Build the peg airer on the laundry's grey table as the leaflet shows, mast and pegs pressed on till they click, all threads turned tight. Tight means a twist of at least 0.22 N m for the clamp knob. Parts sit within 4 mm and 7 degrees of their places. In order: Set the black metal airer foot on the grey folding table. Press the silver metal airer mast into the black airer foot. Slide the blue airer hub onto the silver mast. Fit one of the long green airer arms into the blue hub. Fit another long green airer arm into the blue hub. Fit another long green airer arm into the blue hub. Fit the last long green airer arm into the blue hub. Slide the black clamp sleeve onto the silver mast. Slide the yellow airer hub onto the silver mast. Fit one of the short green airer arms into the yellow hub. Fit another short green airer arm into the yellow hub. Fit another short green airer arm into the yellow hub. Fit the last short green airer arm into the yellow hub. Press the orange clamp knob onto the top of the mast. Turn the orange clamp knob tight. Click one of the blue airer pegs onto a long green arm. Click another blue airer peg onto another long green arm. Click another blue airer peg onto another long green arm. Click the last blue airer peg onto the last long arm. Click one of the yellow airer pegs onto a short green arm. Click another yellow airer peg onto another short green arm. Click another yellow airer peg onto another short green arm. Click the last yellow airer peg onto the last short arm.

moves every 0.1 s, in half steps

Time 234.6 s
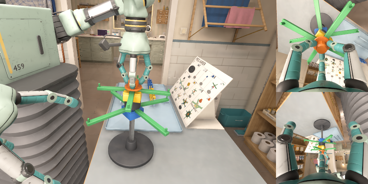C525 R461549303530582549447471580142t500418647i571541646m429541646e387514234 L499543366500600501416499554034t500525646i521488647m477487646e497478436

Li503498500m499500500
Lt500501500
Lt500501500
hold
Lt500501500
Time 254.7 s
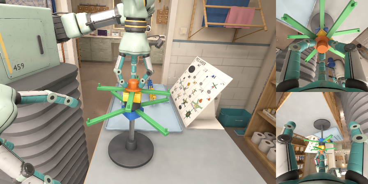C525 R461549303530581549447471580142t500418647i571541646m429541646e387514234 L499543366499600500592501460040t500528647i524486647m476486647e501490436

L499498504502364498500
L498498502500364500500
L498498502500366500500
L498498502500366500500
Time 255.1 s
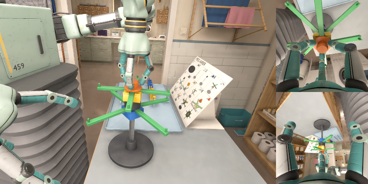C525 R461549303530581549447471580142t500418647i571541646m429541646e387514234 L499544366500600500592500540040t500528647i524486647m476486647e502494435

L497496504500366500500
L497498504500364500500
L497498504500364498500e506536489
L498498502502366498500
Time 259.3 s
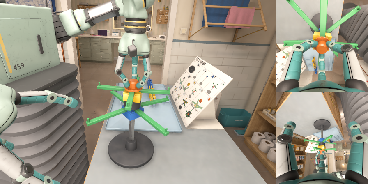C525 R461549303530581549447471580142t500418647i571541646m429541646e387514234 L499544365500600501411500454026t500520647i518490646m481488647e498480436

L497498506500636502500
L497498506500636500500
L497498506500636500500
L497498506500636500500
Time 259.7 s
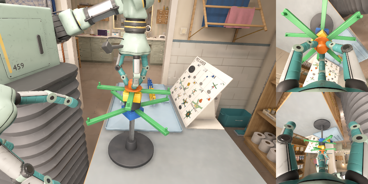C525 R461549303530581549447471580142t500418647i571541646m429541646e387514234 L499544365500600501410500543026t500520647i518490646m480489647e497478436

L499498506500610502500
L499498504500568500500
hold
hold
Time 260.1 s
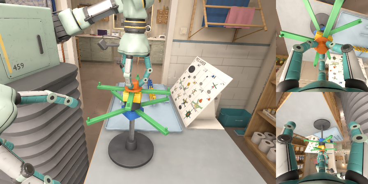C525 R461549303530581549447471580142t500418647i571541646m429541646e387514234 L499544366500600501433499574026t500520647i518489646m480489647e497476435

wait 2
Lt500493497i492505496m509506496
Lt500499500i499500500m501500500
Lt500502500i501499500m499499500
Lt500503500i502499500m498499500
L499498504t500504500i503498500m497499500
Lt500506500i505497500m495498500
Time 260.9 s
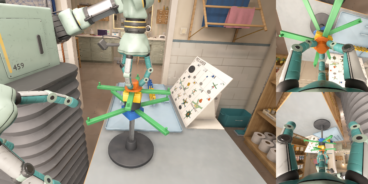C525 R461549303530582549447471580142t500418647i571541646m429541646e387514234 L499544366500600501433499574032t500524647i520488647m478488647e497476435

Li505497500m497498500
Lt500503499i503498500m499499499
Li501500500
hold
hold
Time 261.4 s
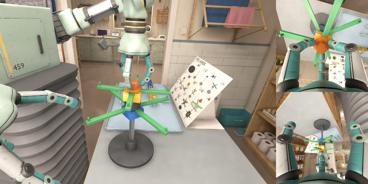C525 R461549303530581549447471580142t500418647i571541646m429541646e387514234 L499544366500600501433499574040t500528646i525486647m476486647e497476435

hold
L500496502500476500500e504512499
L500496502500432500500
L498498502500394500500
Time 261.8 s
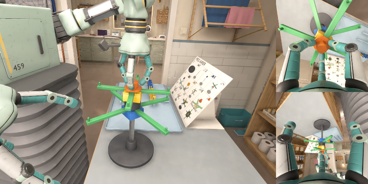C525 R461549303530582549447471580142t500418647i571541646m429541646e387514234 L499544366500600501418499557040t500528646i524486647m476486647e497478435

L497498504500372500500
L497498504500366500500
L497498504500364498500
L497498504500366498500
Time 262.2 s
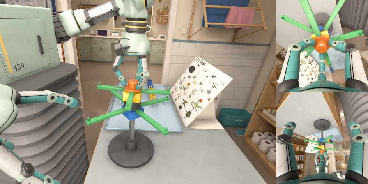C525 R461549303530581549447471580142t500418647i571541646m429541646e387514234 L499544366499600501402500481040t500528646i524486647m476486647e498480436

L497498504500366498500
L497498504500366498500
L498498502500364498500
L498498502500364500500
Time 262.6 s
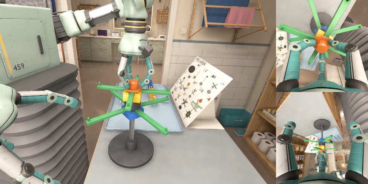C525 R461549303530581549447471580142t500418647i571541646m429541646e387514234 L499544366500600501446501416040t500528646i524486647m476486647e499482436

L499498504500364500500
L499496504500366498500
L497498504500366498500
L498498502500366498500
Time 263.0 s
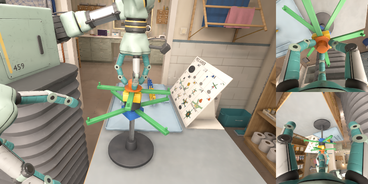C525 R461549303530582549447471580142t500418647i571541646m429541646e387514234 L499544366500600501514501401040t500528646i524486647m476486647e500484436

L498498502500364498500e509526497
L497498504500364500500
L497498504500364500500
L497498504500364498500
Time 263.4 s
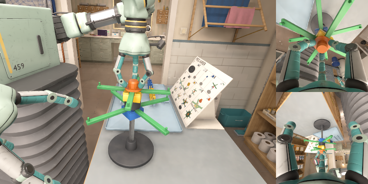C525 R461549303530581549447471580142t500418647i571541646m429541646e387514234 L499544366499600500587501451040t500528646i524486647m476486647e501488436

L498498502500366498500
L498496502500366498500
L498498502500366500500
L499498504500364500500
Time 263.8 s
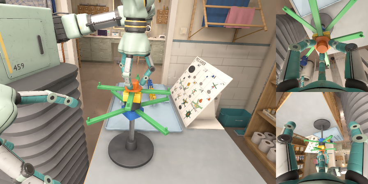C525 R461549303530581549447471580142t500418647i571541646m429541646e387514234 L499544366500600500596500530040t500528646i524486647m476486647e502492435

L497498504500364500500e508536491
L499498504500364500500
L498498502500366500500
L498498502500366500500
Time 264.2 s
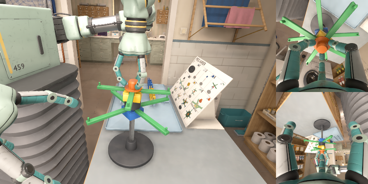C525 R461549303530582549447471580142t500418647i571541646m429541646e387514234 L499544366499600500553500585040t500528646i524486647m476486647e503498435

L498498502502366498500
L497498504502390498500
L497498504500432500500
hold
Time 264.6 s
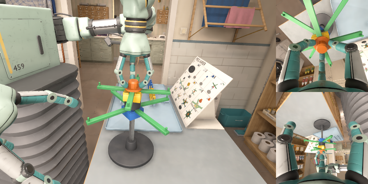C525 R461549303530581549447471580142t500418647i571541646m429541646e387514234 L499544366500600501487499599040t500528646i524486647m476486647e504502433

hold
Lt500496500i495502500m504502500
hold
Li495502500m504502500
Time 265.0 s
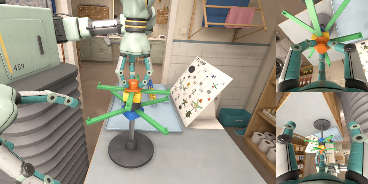C525 R461549303530582549447471580142t500418647i571541646m429541646e387514234 L499544366499600500485500599033t500525646i521488647m479488647e504502433

Lt500496501i496503500m504503500
Lt500496501i500501500m501500500
Lt500496501
Lt500499499i498501499m502501499
Lt500495497i491505496m508505496
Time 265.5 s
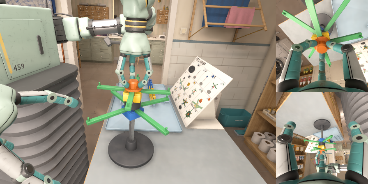C525 R461549303530581549447471580142t500418647i571541646m429541646e387514234 L499544366499600500485500599031t500522647i521488647m479488647e504502433

Lt500490495i485508493m515509493
Lt500487494i481511491m518511491
L498498502500524500500
L497496504500566500500i483509492
L499496504500606500500m517509492
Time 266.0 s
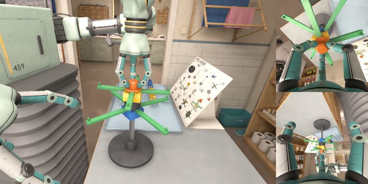C525 R461549303530581549447471580142t500418647i571541646m429541646e387514234 L499544366499600501493499600027t500521646i518489646m480490646e504501434

L499496504498628500500m518508492
L500498502498634500500
L500498502498634500500
L500498502500634500500
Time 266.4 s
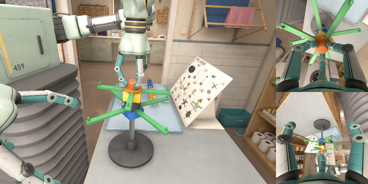C525 R461549303530582549447471580142t500418647i571541646m429541646e387514234 L499544366500600500570500571027t500521646i518489646m480490646e503496435

L500496502500636500500e496478499
L498498502500636500500
L498498502500636502500
L498498502500636502500
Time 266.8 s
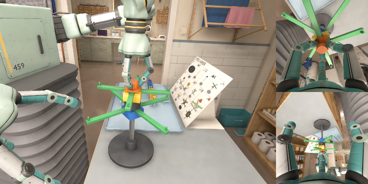C525 R461549303530581549447471580142t500418647i571541646m429541646e387514234 L499544366500600501600500508027t500521646i518489646m480490646e502492435

L498498502500636502500
L496498501498636500500i484510492m519507492
L496498501498634500500
L495498503498634500500
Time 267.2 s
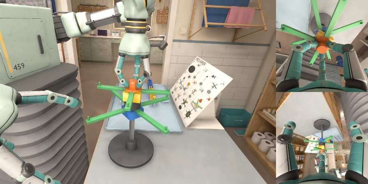C525 R461549303530582549447471580142t500418647i571541646m429541646e387514234 L499544366500600501574501433027t500521646i518489646m481490646e501487436

L495498503500636502500
L495498503500636502500
L495498503500636502500
L495498503500636500500
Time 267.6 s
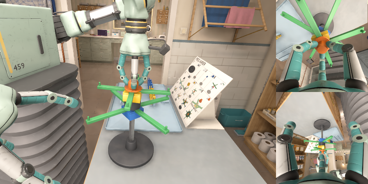C525 R461549303530581549447471580142t500418647i571541646m429541646e387514234 L500544365500600501493501400027t500521646i518489646m480490647e499483436

L495498503500636500500
L495498505500620502500i486512492m520505491
L495498505500592502500
L497498504500464500500i489514492m522503491
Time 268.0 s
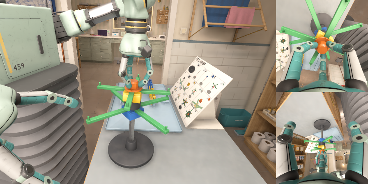C525 R461549303530581549447471580142t500418647i571541646m429541646e387514234 L500544365500600501429500430027t500521646i515487646m478493647e498481436

Lm523501490
hold
Li486511492m521505490
Li483509491m519507491
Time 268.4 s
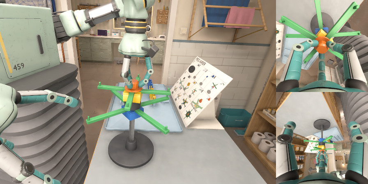C525 R461549303530582549447471580142t500418647i571541646m429541646e387514234 L499544365500600501452501412027t500521646i520492646m482488646e499481435

Lt500481491i474512485m526512485
Lt500476487i468516478m532517478
L499496504500502500500t500481491i474512485m526513485
L499496504500508500500i473513483m527514483
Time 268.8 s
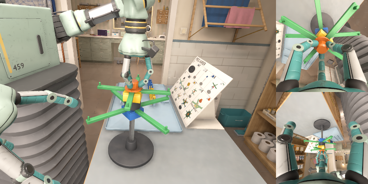C525 R461549303530581549447471580142t500418647i571541646m429541646e387514234 L499544365500600501452501412025t500520646i519492646m482488646e499481435

L499496504500514500500t500480490i471513482m528516482
L499496504500518500500t500477488i469515479m531517479
L497496504500518500500t500476487i468516478m533517477
L497496504500518500500
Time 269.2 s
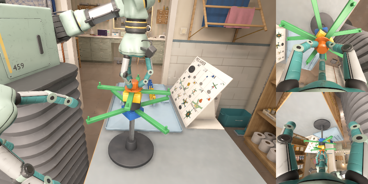C525 R461549303530581549447471580142t500418647i571541646m429541646e387514234 L500544365500600501443501418025t500520646i517491646m481490646e499481435

L497496504500518500500
L497496504500520500500
L497496504498520500500
L497496506498520500500
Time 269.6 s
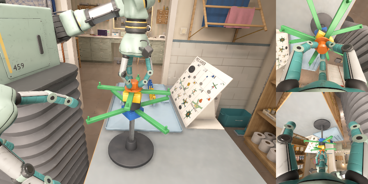C525 R461549303530581549447471580142t500418647i571541646m429541646e387514234 L500544365500600501435501424025t500520646i516489646m479491646e499481435

L497496506500520500500i472518479m536513477
L497496506500520500500
L497496506500518500500
L497496506500514500500t499476487i474520480m538511477
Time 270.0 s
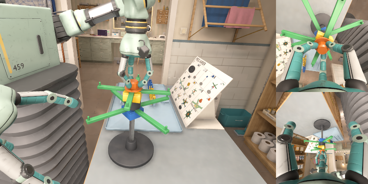C525 R461549303530581549447471580142t500418647i571541646m429541646e387514234 L500544365500600501427500432025t500520646i514488645m477493646e498480436

L497496508500510500500
L495496507500508500500t499476487i476521480m539509476
L497498504500498500500
hold
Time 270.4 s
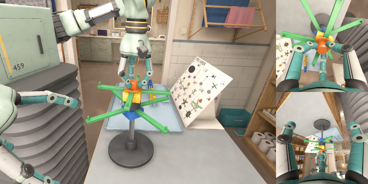C525 R461549303530581549447471580142t500418647i571541646m429541646e387514234 L500544365500600501426500432025t500520646i514488645m477492646e498480435

Lt499476487i477522480m540508476
hold
Lt499476487i477522480m540508476
Lt499476487
Lt498476487m541508476
Lt498476487i477523480
Lt499487494i487511492m523506490
Lt500500499i499500500m500501500
Lt500502500i501499500m499499500
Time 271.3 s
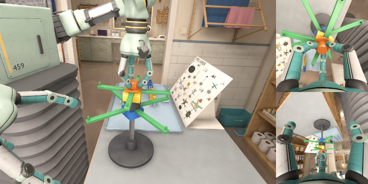C525 R461549303530581549447471580142t500418647i571541646m429541646e387514234 L500544365500600501427500432028t500521646i515487646m476492647e498480435

Lt500503500i502499500m498498500
Lt500503500i503499500m498497500
Lt500504500i506498500m498496500
Lt500505500i507499500m500497500
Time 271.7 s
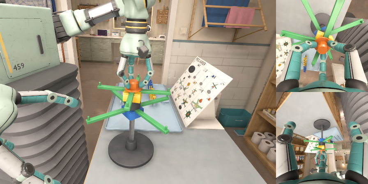C525 R461549303530582549447471580142t500418647i571541646m429541646e387514234 L500544365500600501427500432034t500525646i518486646m474489647e498480435

Lt500503501m501497500
hold
Lm501499500
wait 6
L500476502
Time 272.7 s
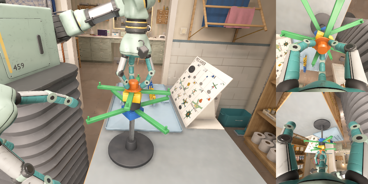C525 R461549303530582549447471580142t500418647i571541646m429541646e387514234 L500544365500600501426500432040t500528647i523486646m475486647e498480435

L499456506
L502442523498490500500
L506444550498476500500t500495500i498502501m505502500
L514460592500452500500t500494500i497503501
